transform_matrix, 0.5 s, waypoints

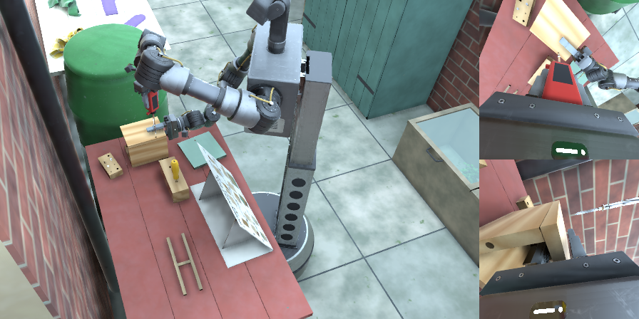R 552 39 130, 85 52 -1, 1 1 100, 34. L 517 66 342, 1 0 -100, -52 -86 0, 42. Base. Camera 40 1386 1576, 6 -66 -75, -99 -13 4
right matrix: -0.522 0.012 0.853 0.552 0.853 0.005 0.522 0.039 0.002 1.000 -0.013 0.130; gripper: 0.034
left matrix: 0.857 -0.516 0.005 0.517 -0.516 -0.857 -0.001 0.066 0.005 -0.002 -1.000 0.342; gripper: 0.042
base: 0.000 0.000 0.000

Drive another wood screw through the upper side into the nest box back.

right matrix: -0.522 0.011 0.853 0.552 0.853 0.005 0.522 0.039 0.001 1.000 -0.012 0.130
left matrix: 0.857 -0.516 -0.001 0.519 -0.516 -0.857 0.009 0.067 -0.006 -0.008 -1.000 0.328; gripper: 0.032
